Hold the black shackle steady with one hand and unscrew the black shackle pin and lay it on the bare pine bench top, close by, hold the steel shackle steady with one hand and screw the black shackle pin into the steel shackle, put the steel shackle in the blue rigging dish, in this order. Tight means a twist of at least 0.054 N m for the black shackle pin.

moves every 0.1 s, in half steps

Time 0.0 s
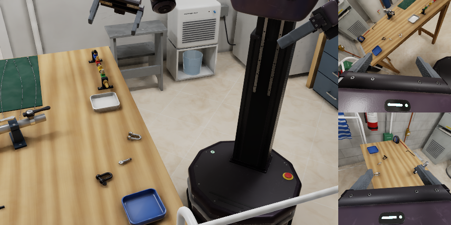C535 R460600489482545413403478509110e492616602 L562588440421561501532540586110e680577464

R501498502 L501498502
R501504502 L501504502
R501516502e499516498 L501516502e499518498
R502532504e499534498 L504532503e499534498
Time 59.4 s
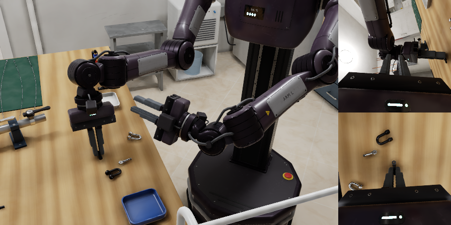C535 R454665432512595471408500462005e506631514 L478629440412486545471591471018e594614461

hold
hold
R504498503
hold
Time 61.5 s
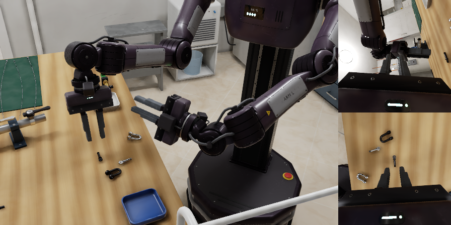C535 R452654436512595471408500461024e504630515 L478628440412486545471591471018e595614461

hold
hold
R504504498
R506512494
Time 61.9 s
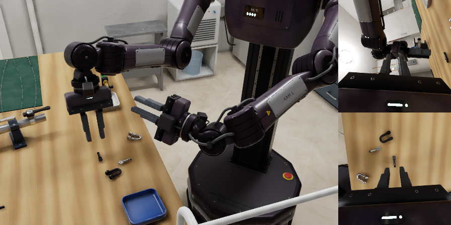C535 R452655436512595471408500461024e504630514 L478628440412486545471591471018e595614461

R509526488
R510536485
R508538489
R504532495
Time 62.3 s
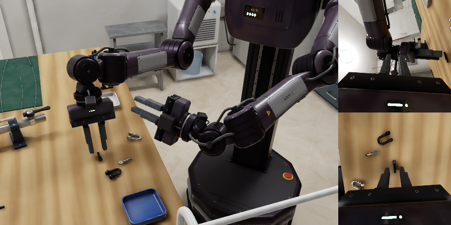C535 R454663432512595471408500461024e506630514 L478628439412486545471591471018e595614461

R504522500
R503514501
R503506501
hold
R503498501500500500476
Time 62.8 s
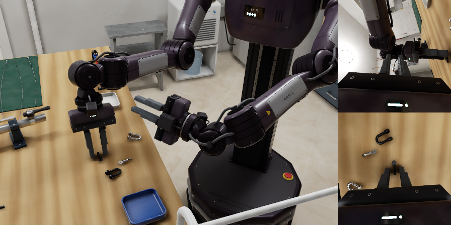C535 R454666432512595471408500461024e506631514 L478628440412486545471591471018e595614461

hold
hold
R504498503
hold
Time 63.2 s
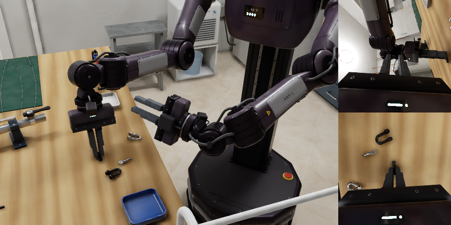C535 R454666432512595471408500461005e506631514 L478629440412486545471591471018e595614461

hold
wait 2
R503488501
R503474501
R501452502
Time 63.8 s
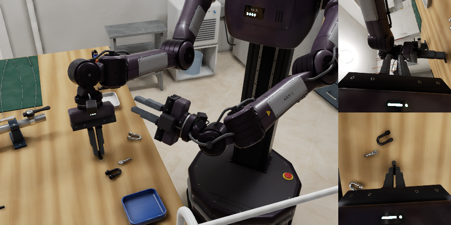C535 R454664432512595471408500461005e506630514 L478629439412486545471591471018e595614461

R503434505499498503500
R507416510495488507500
R513408516490478515500
R519418526485466524500
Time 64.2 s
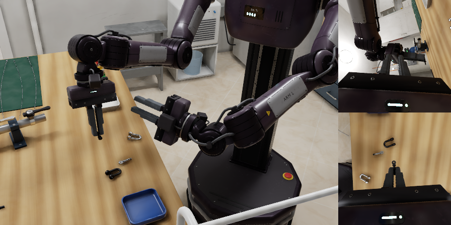C535 R455646434509594468412492454005e505630514 L478628440412486545471591471018e595614461

R522436533483456532500
R526446536483452536500e533534519
R526450536484452538500e537532519
R528452535485452540500e531528520
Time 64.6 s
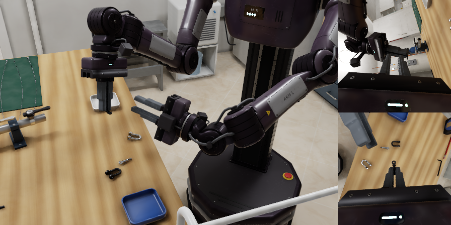C535 R460634442497590457438464430005e511638519 L478628440412486545471591471018e595614461

R528456531487456539500
R539470513491468530500
R547486495495482516500
R541496487499492507500 L505498504
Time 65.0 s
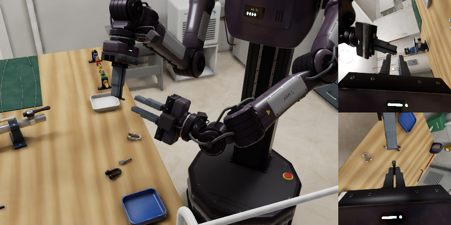C535 R467627445489585448466448422005e517643523 L478628440412486545471591471018e594614461

R528500489
R515500494
hold
hold
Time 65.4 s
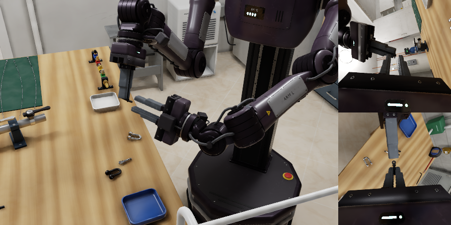C535 R471627443489585448468448421005e517643524 L478628440412486545471591471018e595614461

hold
R509500500
R514500497
R516500496
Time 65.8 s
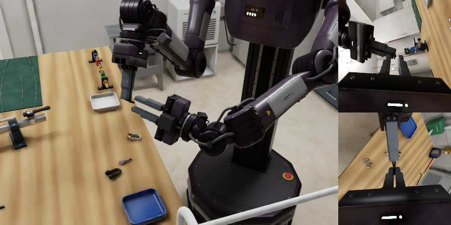C535 R473628442489585448468448421005e517644524 L478628440412486545471591471018e595614461

R514500497
R511500499
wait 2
L505496504500500500482
hold
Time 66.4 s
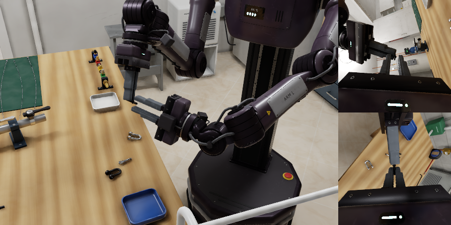C535 R475628442489585448468448421005e518644524 L479628440412486545471591471018e595614461

hold
hold
hold
hold
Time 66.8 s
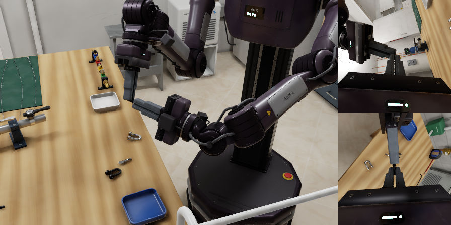C535 R475628442489585448468448421005e518644524 L479628440412486545471591471002e595614461

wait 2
R503498501500500500515
R503498501500500500510
hold
L503498505
hold
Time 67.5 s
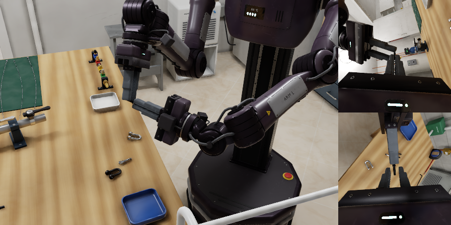C535 R475628442489585449468448421019e518644524 L478629440412486545471591471002e595614461

hold
hold
hold
R501498502500500500540 L510498501
R501498502500500500540 L520498496
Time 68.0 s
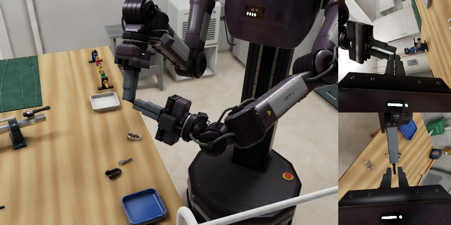C535 R474628442489585449468448421015e518644524 L479629439412486545471591471002e595614461

R503498501500500500540 L538502486
R503498501498500501540 L557506476
R503500501499504498540 L572508470
R502502504500508496530 L576508468
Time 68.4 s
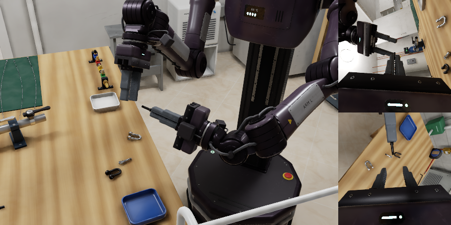C535 R475628442489585448467448421040e518644524 L490630434411486544472591471002e603617458

R502506508501518490500 L564506475
R504512512501530486500 L543502486
R503518514502542478500 L522500495
R502524517501552472500 L510498501
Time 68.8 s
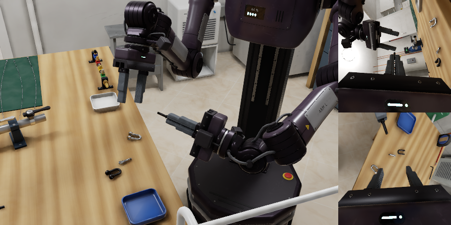C535 R475632444488587453440456434056e515645527 L500632429412486545471591471002e609618456

R503526519502560470500
R503528519502566470500
R504528520503568471500
R504528520501568472500
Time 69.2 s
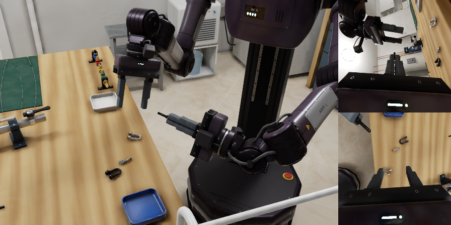C535 R476638448486591461407474473056e508646532 L500632429412486545471591471002e609618456

R503532519500566475500
R505540518501562477500
R506548515502550483500
R503554510501528490500
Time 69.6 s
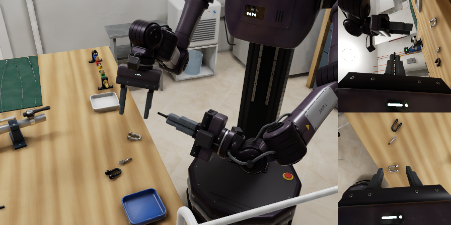C535 R476647451485593467401488511056e504647538 L500632429412486545471591471002e609618456

R503550505500512496500
R501534502
R503518501
hold
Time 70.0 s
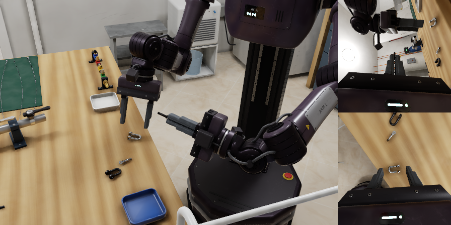C535 R476655451486594468402490516056e507650541 L500632429412486545471591471002e609618456

R501500502
hold
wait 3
L500498504
hold
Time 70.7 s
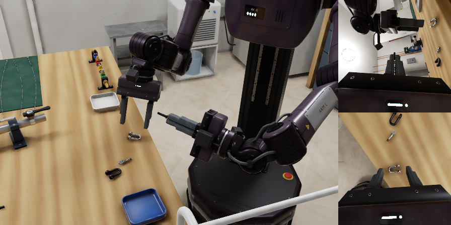C535 R476655451485594468402490516056e507650541 L500632429412486545471591471002e609617456

hold
hold
R501504502505500497500
R501510502512498493500
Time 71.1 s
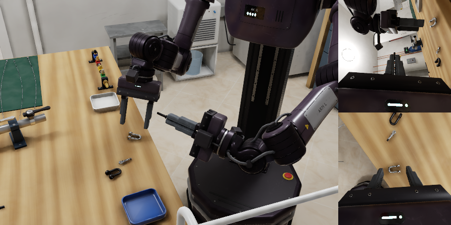C535 R476656451486594470402491516056e506649540 L499632429412486545471591471002e609617456

R501522502521498489500
R501532502528498485500
R501534502525498487500
R502532504517498489500
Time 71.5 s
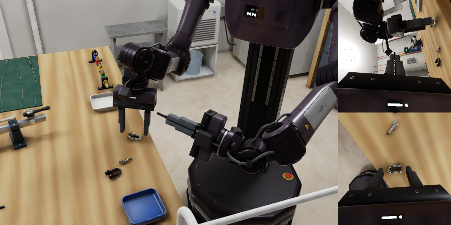C535 R476662451496599487401498513056e505646534 L499632429412486545471591471002e609617456

R502526504508500494500
R502516504
R502508504
R501502502
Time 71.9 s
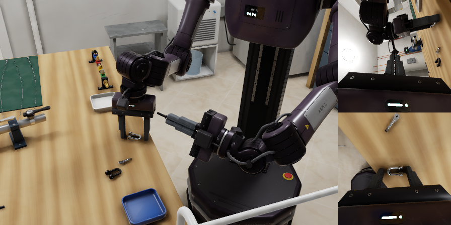C535 R476667452499600491401500513056e506646533 L499632429412486545471591471002e609617456

hold
hold
R500498500
R500498500501500502460
R501498502500500500460
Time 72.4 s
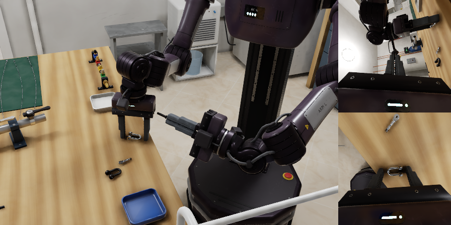C535 R476666452498600491401500513056e506646533 L499632429412486545471591471002e609617456

R501498502500500500460
hold
hold
R501498502500500500460
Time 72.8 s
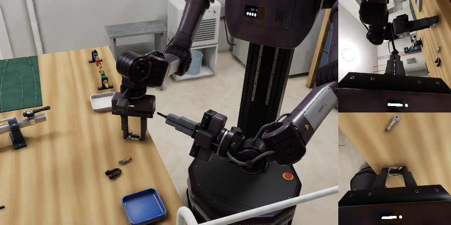C535 R476667451499600491401500513039e506646533 L499632429412486545471591471002e609617456

R501496502
R501486502
R501472502496500502500
R503452501488500507500e500500500
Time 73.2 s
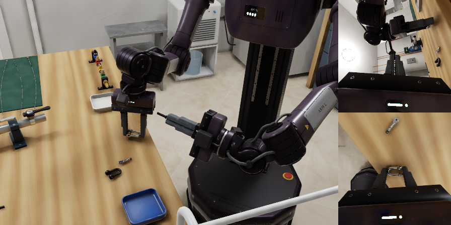C535 R476662451497599489401499513039e505645533 L499632429412486545471591471002e609617456

R501434502480500513500e499504510
R498420501473488521500
R494416501471472527500
R486432499480452531500
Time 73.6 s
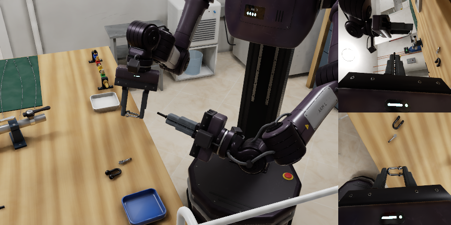C535 R475647451486595471401486504039e504647537 L499632429412486545471591471002e609617456

R480448497492436536500
R479458495500430538500
R479462495505430538500
R479464495506430540500 L496496509502500499500
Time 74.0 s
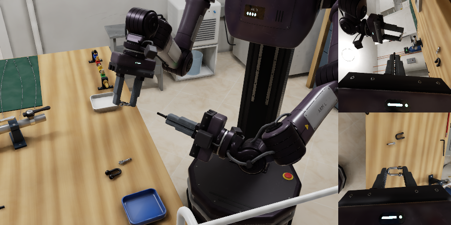C535 R470637450478588458424458451039e507648536 L499632429412486545471591471002e609617456

R480464497507434542500 L487494514507502496500
R483468498506442537500 L475492520514502492500
R486474499507454530500 L460490526519504490500
R490482499504470520500 L446490534525504487500e453482514
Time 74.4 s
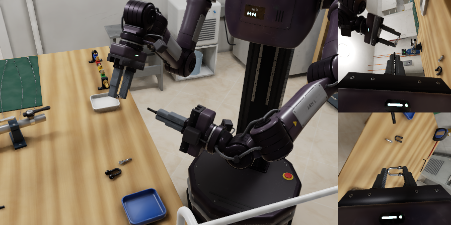C535 R466630449473584453462446425039e509647534 L491631433412486545476596484002e603616457

R493488499502482512500 L437486539528504485500e446480518
R498492501501492506500 L440488537529504487500
L451488531525502487500
L465490523516502491500
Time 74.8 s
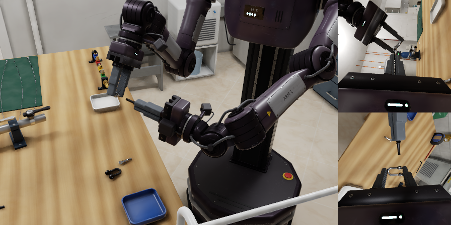C535 R465629449473583452469445423039e509647533 L478629440412486545486599504002e592611461

L480492518509500495500
R503498501500498500500 L489492513504500498500
L494496510
L499496507
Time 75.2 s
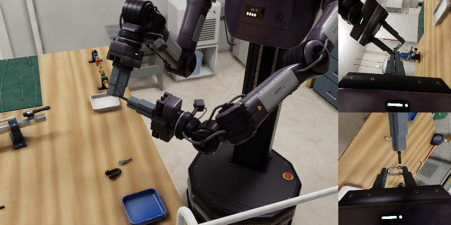C535 R465629449473583451469445422039e510647533 L475628441412486545488599506002e588609463

hold
hold
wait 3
L507496505
hold
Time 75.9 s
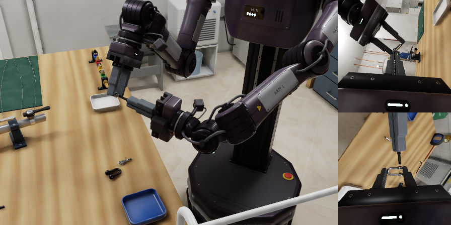C535 R465629449473583451469445422039e510647533 L475628441412486545488599506002e588609463

L507496505
hold
hold
L501496506
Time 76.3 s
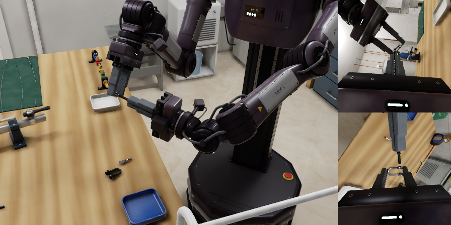C535 R465629449473583451469445422039e510647533 L475628442412486545488599506002e588609463

L496496509
L494496510
L496494509e498500501
L499494507
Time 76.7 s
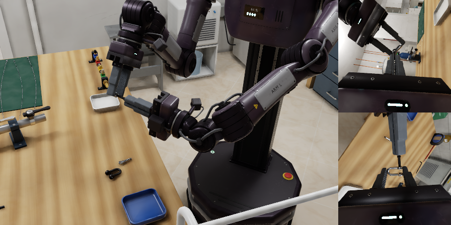C535 R465629449473583451469445422039e510647533 L473628442412486545488599506002e588609463

hold
hold
hold
L499496507
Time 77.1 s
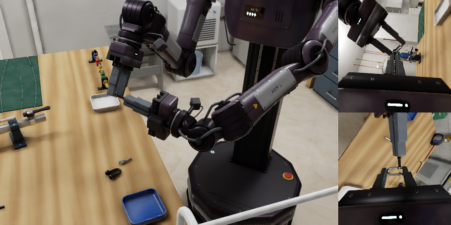C535 R465629449473583451469445422039e510647533 L472628443412486545488599506002e588609463

L494494510e495498503
L492494511e497502504
L494496510e496500505
L494496510
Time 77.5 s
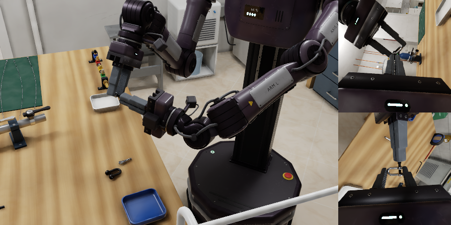C535 R465629449473583451469445422039e510647533 L470627444412486545488599506002e587609464

L498496508493498504500
L501496506456492524500
L503494505417486544500
L506494506400484551500
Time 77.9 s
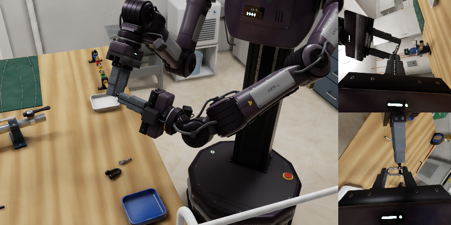C535 R465629449473583451469445423039e510647533 L469627444412486545468588464002e590612463

L506494506397484553500
L504496507398484555500
L503496505398484555500
L503496505397484553500
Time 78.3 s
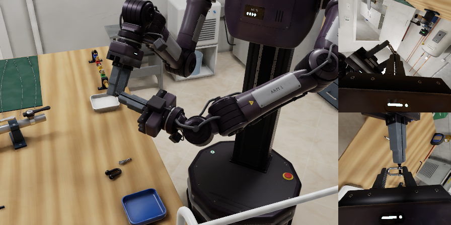C535 R465629449473583452469445422039e510647533 L469627445412486544454518413002e596614460

L503496505399484552500
L503496505399486552500
L503496505397486553500
L503496505397484553500
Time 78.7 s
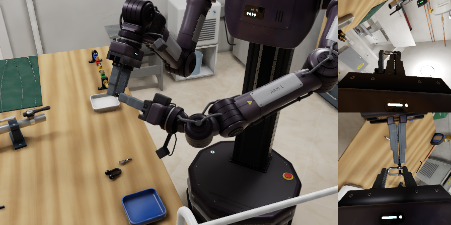C535 R465629449473583452469445422039e510647533 L469627445412487545474436428002e598613458

L503496505398484555500
L503496505398486555500
L502498504397486553500
L500498504397484553500
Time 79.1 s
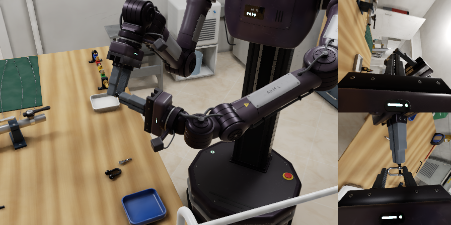C535 R465629449473583452469445422039e510647533 L469627445412486545509401487002e597611458

R503498501 L500496504397484553500
L502496504397484553500
L502496504395484554500e461500525
L502496504397486553500
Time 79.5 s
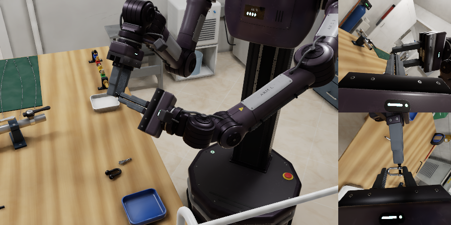C535 R465630449473583452469445422039e510647533 L469628445412486544543441568002e593610460

L502496504397486553500
L502496504397484553500e468514533
L502494504397484553500e481508519
L502494504397484553500e491504512
